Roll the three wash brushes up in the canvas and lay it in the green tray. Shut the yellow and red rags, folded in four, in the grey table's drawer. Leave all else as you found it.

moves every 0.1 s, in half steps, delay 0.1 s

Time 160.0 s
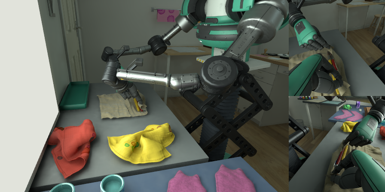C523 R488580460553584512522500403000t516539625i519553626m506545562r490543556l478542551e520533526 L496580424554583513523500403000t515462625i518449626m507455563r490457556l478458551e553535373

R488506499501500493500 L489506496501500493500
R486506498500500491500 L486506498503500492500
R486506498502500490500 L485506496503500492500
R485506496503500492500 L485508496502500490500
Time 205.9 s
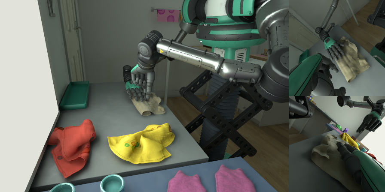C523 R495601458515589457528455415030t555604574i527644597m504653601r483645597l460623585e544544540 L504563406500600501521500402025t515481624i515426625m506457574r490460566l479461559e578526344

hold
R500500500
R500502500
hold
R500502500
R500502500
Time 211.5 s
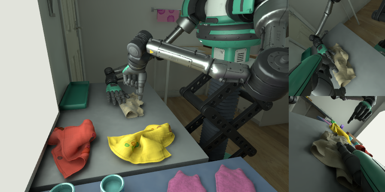C523 R470603450515589457528454416030t556604574i527643598m505655600r483642601l460623585e523538517 L496563403500600501521501402025t515481624i515426625m506457574r490460566l479461559e573527346

R485502496i499499502 L489500496
R485502496t499500501 L489500496
R485502496 L490500498
R487500495i499498501 L493500499
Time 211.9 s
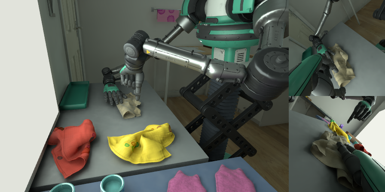C523 R467603450514589457528454416030t556604574i527643598m505655600r483642601l460623585e520536514 L494563403500600501521501402025t515481624i515426625m506457574r490460566l479461559e571527347

R492502497i499499500 L495500498
R496502497i499499501
Ri499499501
hold
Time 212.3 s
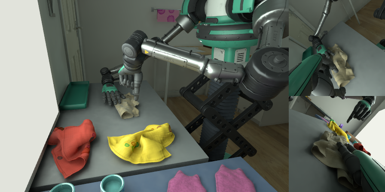C523 R466603449514589457528454415030t555604574i526643597m505655600r483642601l460623585e519535512 L493563403500600501521500402025t515481624i515426625m506457574r490460566l479461559e571527348

hold
R500496500
R500488500
R504478503
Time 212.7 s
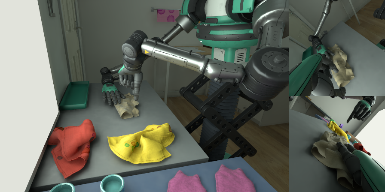C523 R466601449514589457528455415030t555604575i526642598m505655600r483642601l460623585e519535513 L493563403500600501521501402025t515481624i515426625m506457574r490460566l479461559e571527347

R507470505i501501499
R512468510504500500500t501500500
R512468512508500503500
R519472515511500504500
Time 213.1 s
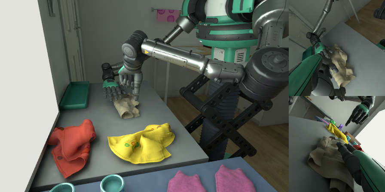C523 R468595451513591461528459413031t556604575i527643597m505655600r483642601l460623585e523538521 L493563403500600501521501402025t515481624i515426625m506457574r490460566l479461559e571527347

R522474518510500502500
R523474520510500502500t501500500
R523474520511500504500r500499500e515494548
R526474521511500504500r500503496
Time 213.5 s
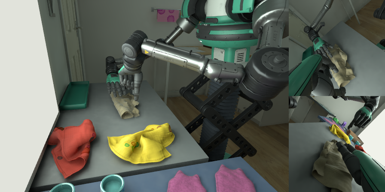C523 R472590455511594467529465411031t557603575i527643597m505655600r483641602l460623585e527538531 L493563403500600501521501402025t515481624i515426625m506457574r490460566l479461559e571527347

R527476523511500504500t501500500
R525476523511500504500t499501500
R524476522511498504500r499504495
R523476520510498502500t501500500
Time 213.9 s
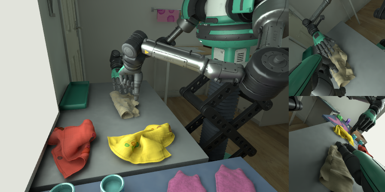C523 R477585460508596475530474408031t556604575i527643597m505655600r483642601l460623585e531536540 L493563403500600501521501402025t515481624i515426625m506457574r490460566l479461559e571527347

R522478518510500502500t499500500
R517484516508500503500t499500500r500499500
R512490510505500502500t498501500r500503496
R504494505t498501500
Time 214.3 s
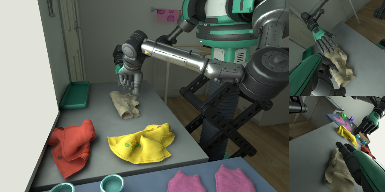C523 R480582464506598480531479407031t556603575i527643597m505655600r483640603l460623585e533534545 L493563403500600501521500402025t515481624i515426625m506457574r490460566l479461559e571527347

Rt501500500
Rt501500500
hold
hold
Rt499500500r500499500e488482512
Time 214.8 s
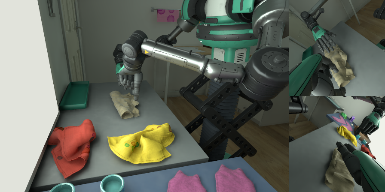C523 R481582464506598480531479407031t556604574i527643597m505655600r483642601l460623585e533534545 L493563403500600501521500402025t515481624i515426625m506457574r490460566l479461559e571527347

Rr500503496e477464522
Re475454526
Re475456521
Re476456519 L500500500
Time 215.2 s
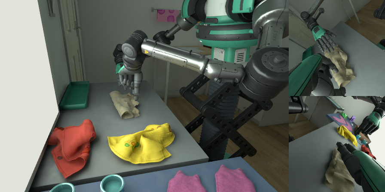C523 R481581464506598481531480407031t555604574i527643597m505655600r483642602l460623585e528526550 L493563403500600501521500402025t515481624i515426625m506457574r490460566l479461559e571527347

Re476458514
Re477458511
Re478460509
R502500499499504498500
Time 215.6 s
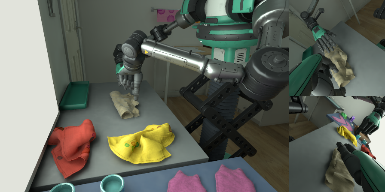C523 R480582464506598481531480407031t555604574i527643597m505655600r483642601l460623585e523517552 L493563403500600501521500402025t515481624i515426625m506457574r490460566l479461559e570527347

R505500497499508498500r500499500e499486507 L499498498
R510502493498514501500r499503496e509492513 L498498496
R512502488496522502500 L498498496
R514506484496528502500 L497498495
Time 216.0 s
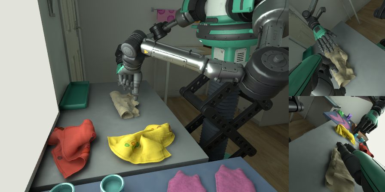C523 R482582462504598479521479405031t555604574i527643597m505655600r483641602l460623585e524515555 L492563402501600501521500402025t515481624i515426625m506457574r490460566l479461559e570526348

R512506483495530503500 L495498494500498500500
R514506482495530504500r500503496 L495498494
R516506483496532502500 L495498494
R516504483496532502500 L496498493
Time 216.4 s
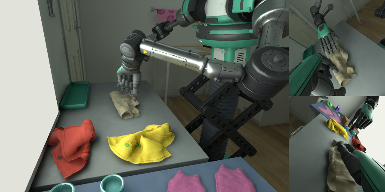C523 R484583459497597476500476403031t555604574i527643597m505655600r483642601l460623585e528514559 L491563401501600501522500402025t515481624i515426625m506457574r490460566l479461559e570526347

R514506484495532503500 L497498495498498501500
R514506484495532504500 L497498495
R514506482497532504500 L496498495
R514504480496530502500 L495498494
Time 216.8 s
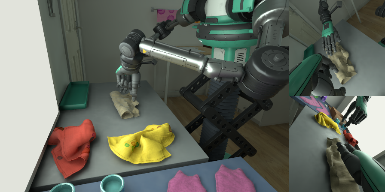C523 R487585455490596475478473406031t555604574i527643597m505655600r483642601l460623585e530514561 L491563399500600500523500403025t515481624i515426625m506457574r490460566l479461559e570526347

R516504479495530503500 L495498494
R515504481495532503500 L496496493500498500500
R514504482495532504500 L496496493
R512506483495532504500 L496498493
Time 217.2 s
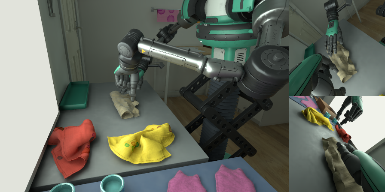C523 R490585451484595474458470414031t555604574i527643597m505655600r483642601l460623585e539524560 L490562398500600500524500403025t515481624i515426625m506457574r490460566l479461559e569525347

R512506483495532504500 L495498494
R510508484497532504500 L495498494
R510510484497532504500 L496498493500498500500
R507516488498532505500 L496500491
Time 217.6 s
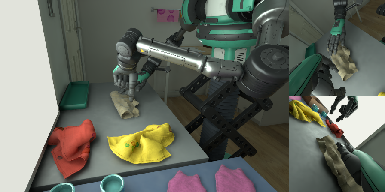C523 R492587447476594476440466427031t555604574i527643597m505655600r483642601l460623585e552537554 L488562397500600500524500403025t515481624i515426625m506457574r490460566l479461559e569525347

R505518488499532507500 L496500491
R505520488499532507500e569548450 L495500489
R505522491498532505500 L495500489
R503524492498532505500 L495500489
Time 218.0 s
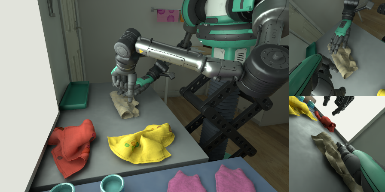C523 R493591446468593481426463443031t555604574i527643597m505655600r483642601l460623585e566547544 L487562394500600500525500403025t515481624i515426625m506457574r490460566l479461559e569525347

R504522489499530507500 L495498489
R505522491499530507500 L497498488
R503522492499530507500 L495500489
R501518493498524505500 L496500491
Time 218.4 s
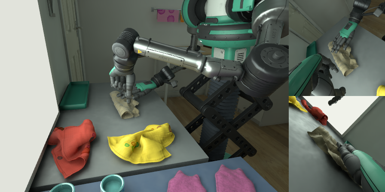C523 R493596444461591488417459462031t555604574i527643597m505655600r483642601l460623585e580553531 L486562392500600500525500403025t515481624i515426625m506457574r490460566l479461559e568524347

R501510493499516503500 L496500493
R501506497499510503500
hold
hold
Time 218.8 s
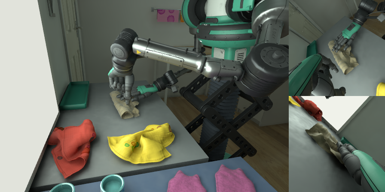C523 R494598443458590491415458469031t555604574i527643597m505655600r483642601l460623585e584554525 L486562391500600500525500403025t515481624i515426625m506457574r490460566l479461559e568524347

R500498500
R500500500
R500502500
R500504500 L500498500
R500504500
R500504500
